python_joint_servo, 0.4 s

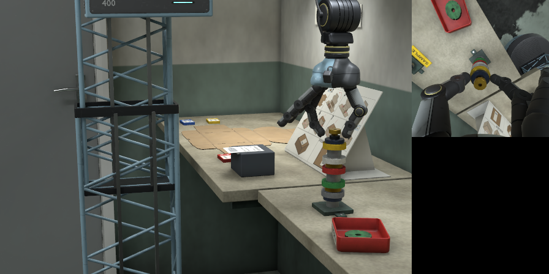R joints -69 62 -28 103 54 30 133, 502 465 216, 1 -1 -100, -62 -78 0, 42, tips 0 -34 176, 30 124 157, 0 32 178, -30 125 157. Torso joints 883. Base. Camera 1917 -150 511, -96 20 -20, 20 98 -1
arm.servo_j([-1.197, 1.076, -0.494, 1.795, 0.936, 0.526, 2.320])
arm.gripper.move(0.042)
arm.move_thumb(0.000, -0.034, 0.176)
arm.move_index(0.030, 0.124, 0.157)
arm.move_middle(0.000, 0.032, 0.178)
arm.move_ring(-0.030, 0.125, 0.157)
torso.move(0.883)
base.move(0.000, 0.000, 0.000)

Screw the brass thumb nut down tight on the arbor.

arm.servo_j([-1.194, 1.070, -0.477, 1.793, 0.916, 0.524, 2.271])
arm.gripper.move(0.039)
arm.move_thumb(0.000, -0.032, 0.176)
arm.move_middle(0.000, 0.030, 0.177)
arm.move_ring(-0.030, 0.125, 0.156)
